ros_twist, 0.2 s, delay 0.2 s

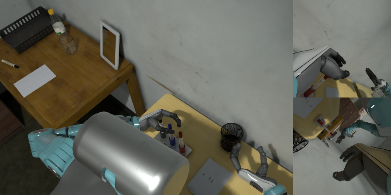R 457 -127 984, 88 47 6, -47 88 1, 50, tips 15 14 124, 21 79 126, 4 79 126. L 419 137 949, 0 -100 0, -100 0 0, 24, tips 15 -27 125, 21 -67 126, 4 -66 125. Base. Camera 1 -228 1836, 42 47 -78, 60 -79 -16

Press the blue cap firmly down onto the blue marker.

right_twist: {linear: {x: 0.000, y: 0.000, z: 0.000}, angular: {x: 0.00, y: 0.00, z: 0.00}}
right_gripper: {position: 0.050}
right_thumb: {thumb_x: 0.000, thumb_y: 0.000, thumb_z: 0.000}
right_index: {index_x: 0.000, index_y: 0.000, index_z: 0.000}
right_middle: {middle_x: 0.000, middle_y: 0.000, middle_z: 0.000}
left_twist: {linear: {x: -0.072, y: 0.154, z: 0.074}, angular: {x: -0.01, y: 0.01, z: 0.22}}
left_gripper: {position: 0.024}
left_thumb: {thumb_x: 0.000, thumb_y: 0.000, thumb_z: 0.000}
left_index: {index_x: 0.000, index_y: 0.000, index_z: 0.000}
left_middle: {middle_x: 0.000, middle_y: 0.000, middle_z: 0.000}
cmd_vel: {linear: {x: 0.000, y: 0.000}, angular: {z: 0.00}}
